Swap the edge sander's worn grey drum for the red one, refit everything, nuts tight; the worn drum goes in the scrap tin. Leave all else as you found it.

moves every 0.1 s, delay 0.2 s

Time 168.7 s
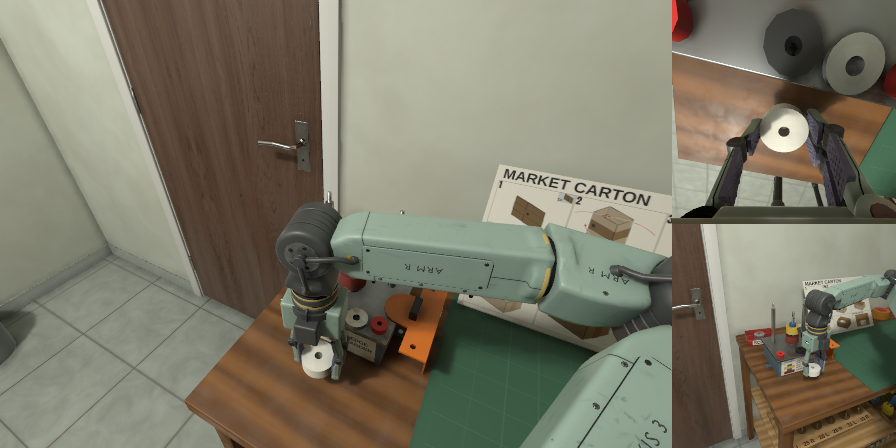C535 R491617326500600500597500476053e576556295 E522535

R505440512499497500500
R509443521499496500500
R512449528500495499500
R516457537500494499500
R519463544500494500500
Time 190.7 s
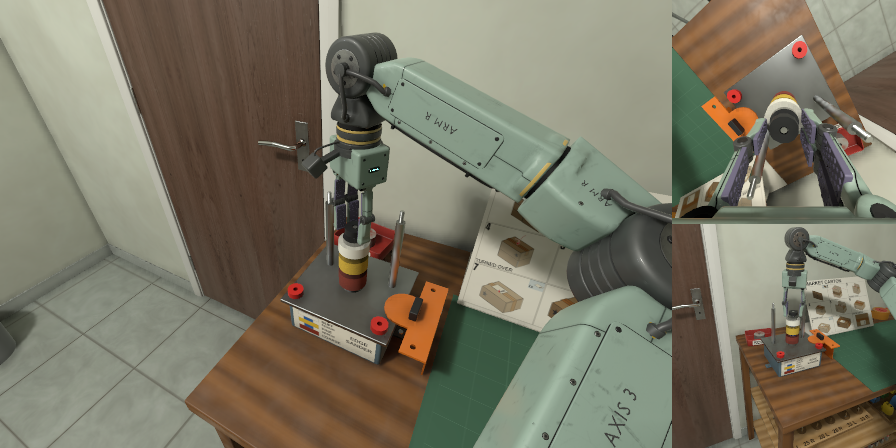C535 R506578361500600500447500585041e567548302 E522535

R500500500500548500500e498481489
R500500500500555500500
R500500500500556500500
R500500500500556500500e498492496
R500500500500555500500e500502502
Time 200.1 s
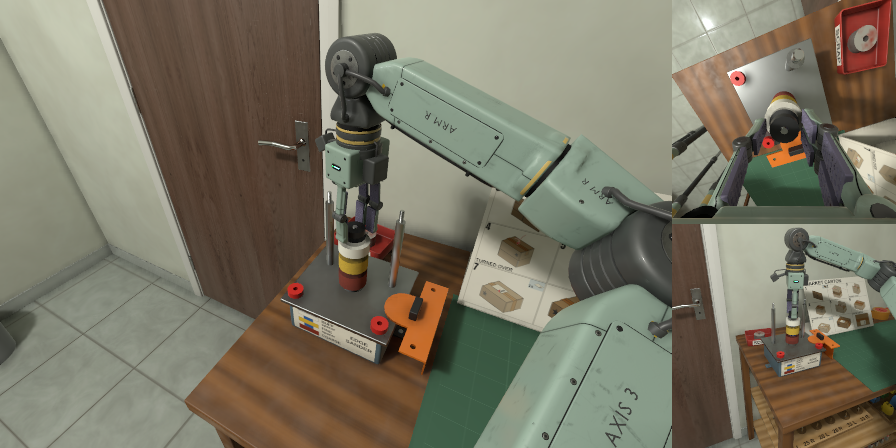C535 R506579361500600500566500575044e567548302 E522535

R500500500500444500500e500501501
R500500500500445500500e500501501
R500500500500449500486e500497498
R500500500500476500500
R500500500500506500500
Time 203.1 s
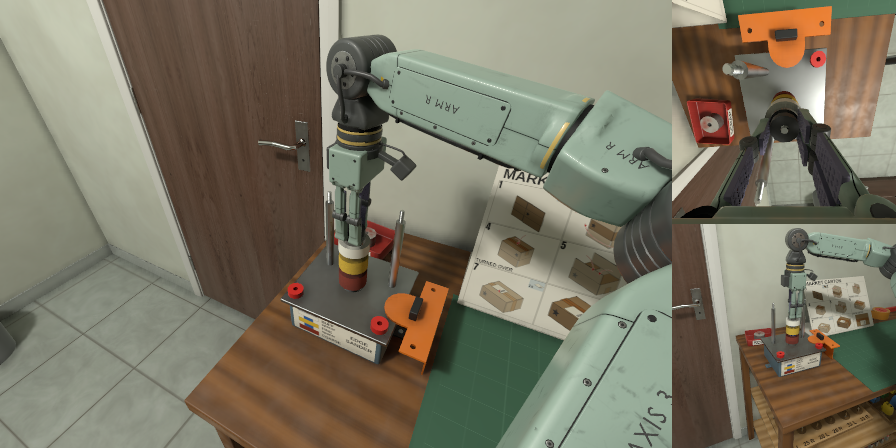C535 R506579361500600500447500415033e564533294 E522535

R500500500500481500500
R500500500500465500500e504516510
R500500500500451500500
R500501500500445500500
R500500500500446499500
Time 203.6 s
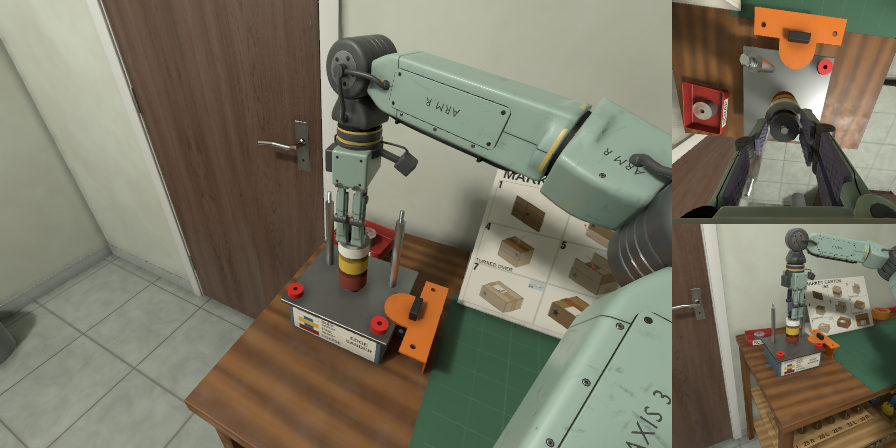C535 R506579361500600500473500404044e565537296 E522535

R500500500500445499500
R499500500500444500500
R499501500500444500500e501510505
R500500500500444500500
R500500499500444500500e500502501
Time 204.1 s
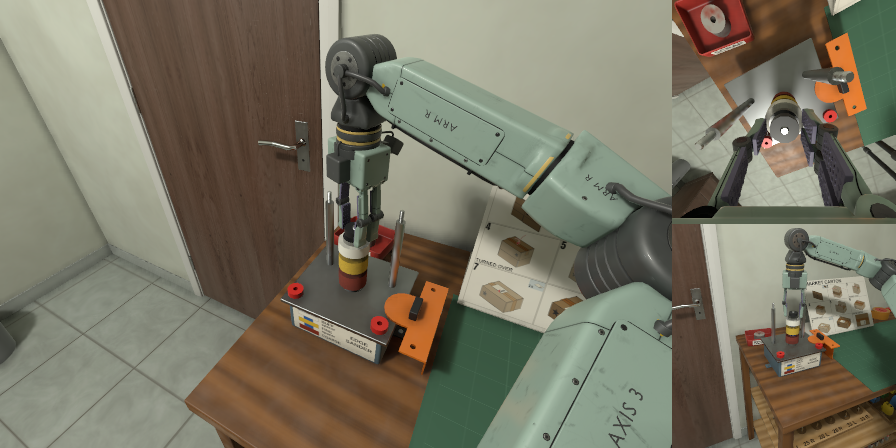C535 R506579361500600500568500427044e567547301 E522535

R500500500500444500500e500500500
R500500500500444500500e500497499
R500500499500445500500e500500500
R500500499500444500500e500499499
R501500500500443500500e500500500
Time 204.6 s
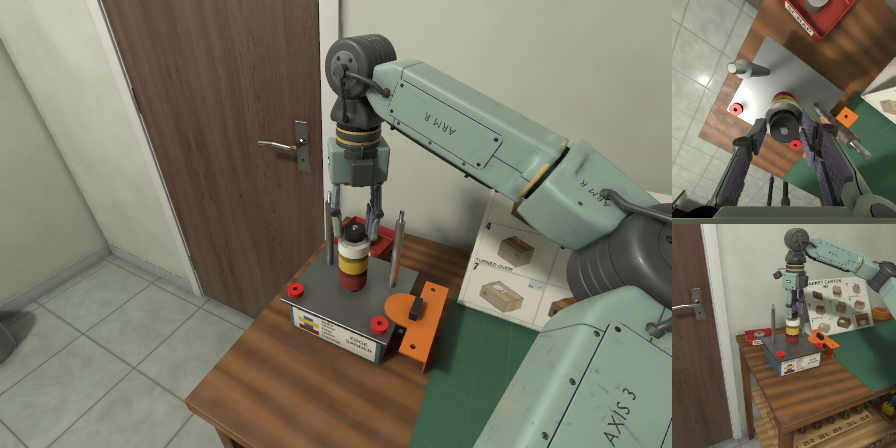C535 R506579361500600500598500522044e567548302 E522535

R501500500500444500500e500498499
R500500500500443500500e500500500
R500500500500444500500e500499500
R500500500500443500500e500500500
R500500500500444500500e500499499
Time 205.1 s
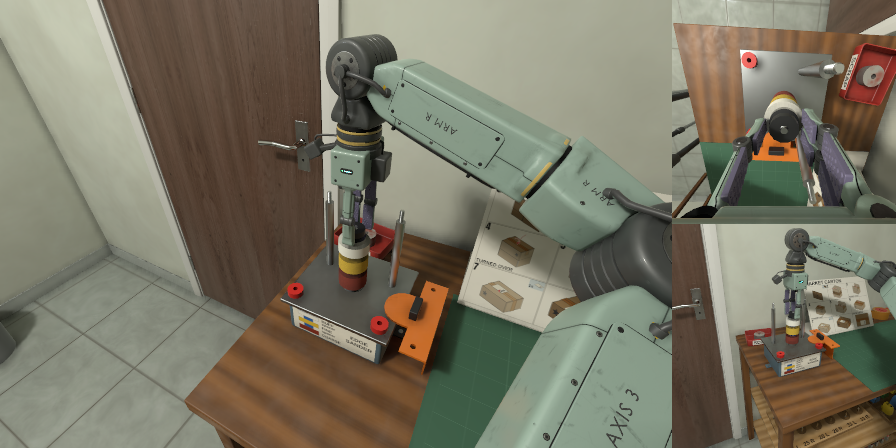C535 R506579361500600500531500595044e567548302 E522535

R500500500500449500486e500499499
R500500500500475500500
R500500500500505500500
R500500500500532500500
R500500500500549500500
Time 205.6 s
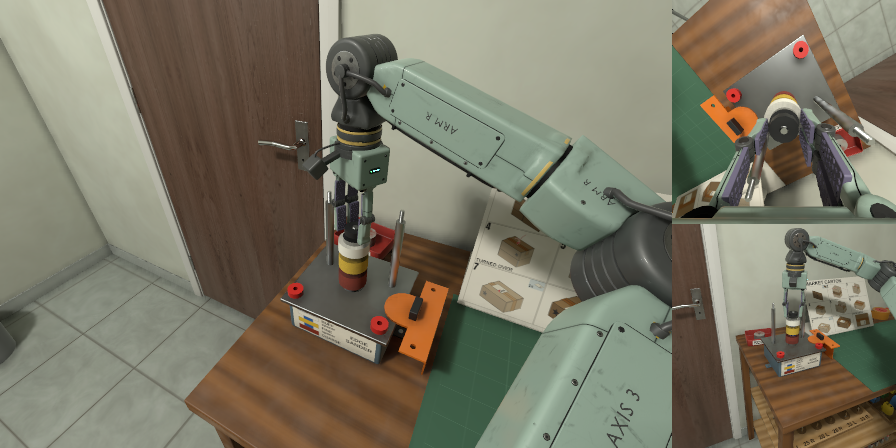C535 R506579361500600500449500586037e567548301 E522535

R500500500500556500500
R500500500500557500500e497486493
R500500500500556500500e498492496
R500500500500556500500e499497499
R500500500500556500500e499498500
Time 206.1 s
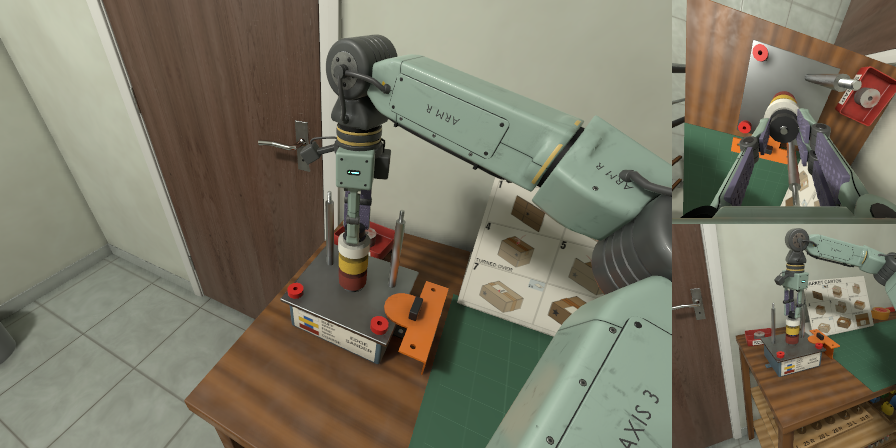C535 R506579361500600500528500596033e566540297 E522535

R500500500500556500500e500502502
R500500500500556500500e499498500
R500500500500556500500e499500501
R500500500500555500500e500500500
R500500500500557500500e500501501
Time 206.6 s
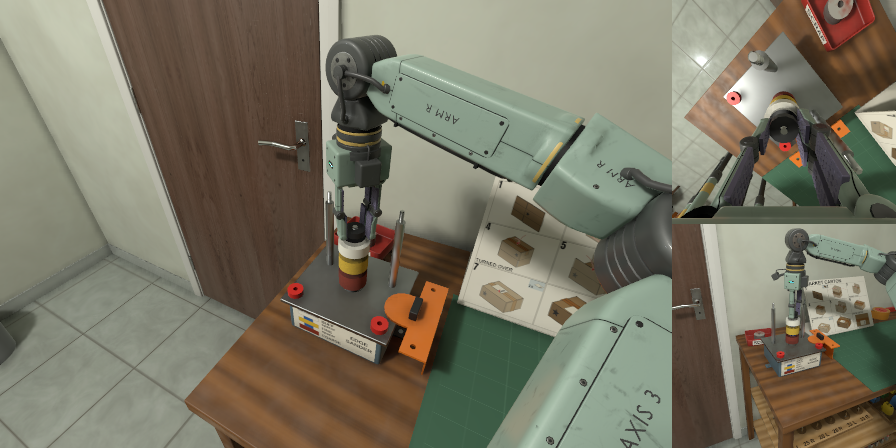C535 R506579361500600500597500524033e566540297 E522535

R499500500500557500500e500502502
R499500500500556500500e499500501
R500500500500556500500e499499500
R500500500500556500500e500498499
R500500501500555500500e501502501
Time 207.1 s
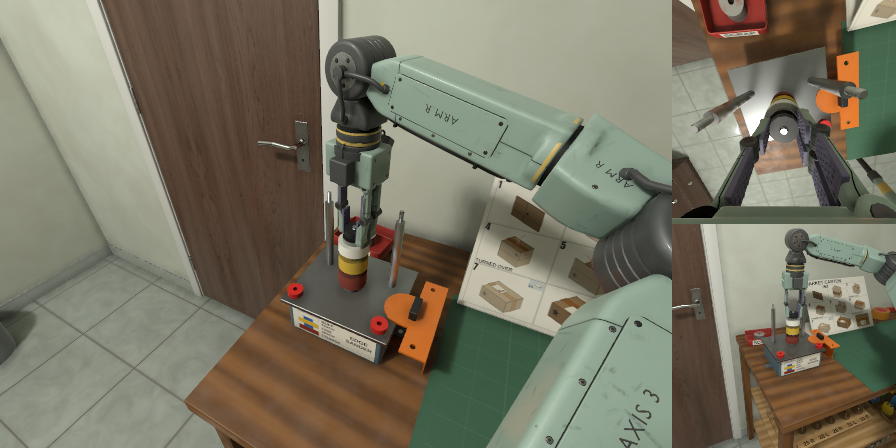C535 R506579361500600500571500429033e566540297 E522535

R500500501500556500500e499498499
R500500501500556500500
R500500501500552500500
R500500501500534500500
R500500501500512500500
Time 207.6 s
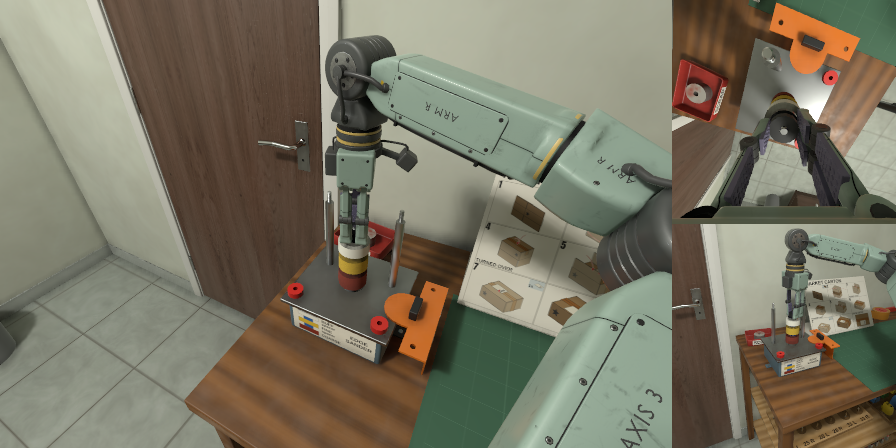C535 R506579361500600500476500403033e565538296 E522535

hold
hold
R500500501501491500511
R500500501501480500500
R500500500500464500500e505517509
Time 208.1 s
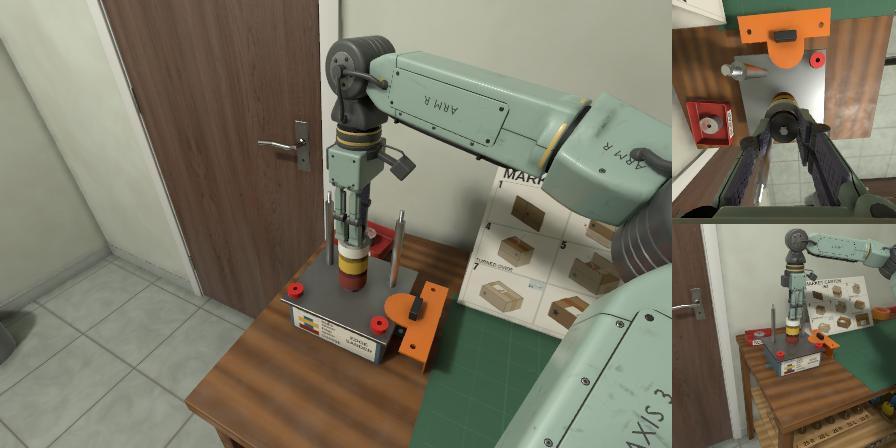C535 R506579361500600499448500415033e564534294 E522535

R500500500500450500500
R500501500500444500500
R499500500500442500500
R499500500499441500500
R500500500500441500500
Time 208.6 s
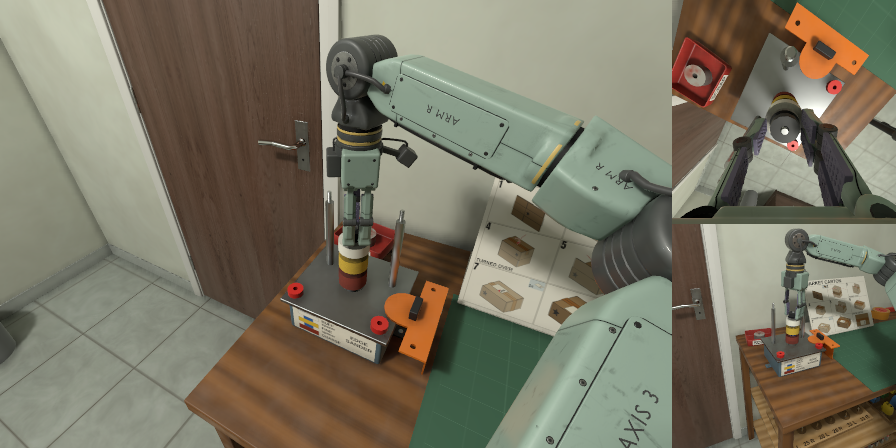C535 R506579361500600500515500401044e567542298 E522535

R500501500500442500500e501507504
R500500499500442500500e500501501
R500500499500442499500e500498499
R500500500500443500500e500501500
R500500500500442500500e500499499
